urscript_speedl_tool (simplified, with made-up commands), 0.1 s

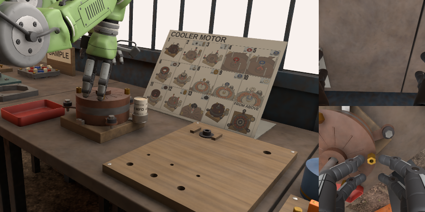R -154 204 738, -18 98 -1, 6 0 -100, 22, tips 19 -19 147, 18 19 147, -18 19 146, -18 -19 147. L -206 182 1109, 1 100 0, -78 0 62, 126, tips 19 86 139, 18 -86 139, -18 -86 139, -18 86 139. Base. Camera 307, 2 30 95, 100 -6 0

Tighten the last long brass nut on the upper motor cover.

right: speedl(in_tool([0.000, 0.000, 0.000, 0.00, 0.00, 0.00]), a=5)
right: rq_move(211)
right: set_thumb([0.000, 0.000, 0.000])
right: set_index([0.000, 0.000, 0.000])
right: set_middle([0.000, 0.000, 0.000])
right: set_ring([0.000, 0.000, 0.000])
left: speedl(in_tool([0.000, 0.000, 0.000, 0.00, 0.00, 0.00]), a=5)
left: rq_move(0)
left: set_thumb([0.000, 0.000, 0.000])
left: set_index([0.000, 0.000, 0.000])
left: set_middle([0.000, 0.000, 0.000])
left: set_ring([0.000, 0.000, 0.000])
set_base([0.000, 0.000, 0.00])
